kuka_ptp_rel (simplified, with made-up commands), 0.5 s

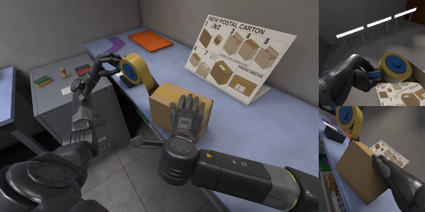R joints 75 -8 -90 107 5 -96 83, 407 210 887, 43 17 -89, 83 31 46, 29, tips 55 104 74, 27 143 95, 4 154 101, -18 146 97, -40 123 85. L joints 32 39 44 54 131 -92 -80, 471 546 995, 74 -67 -5, -2 5 -100, 16, tips 12 -26 124, 21 -56 124, 4 -59 125, -13 -53 121, -27 -57 109. Torso joints 216. Base. Head 37 39. Camera 118 57 1305, 54 46 -70, 60 -80 -7

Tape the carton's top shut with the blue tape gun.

R: GRIP(29.3)
R: SET_thumb({thumb_x 1.1, thumb_y -0.4, thumb_z -0.4})
R: SET_index({index_x 0.3, index_y 1.8, index_z -0.4})
R: SET_middle({middle_x 0.0, middle_y -1.0, middle_z 0.7})
R: SET_little({little_x 0.2, little_y 0.2, little_z -0.9})
L: PTP_REL {A1 0.04, A2 -0.49, A3 0.06, A4 -4.68, A5 -0.54, A6 -3.17, A7 -3.88}
L: GRIP(1.2)
L: SET_thumb({thumb_x 2.5, thumb_y -0.9, thumb_z -0.1})
L: SET_index({index_x -0.3, index_y -1.5, index_z 0.4})
L: SET_little({little_x 0.9, little_y -0.5, little_z -0.3})
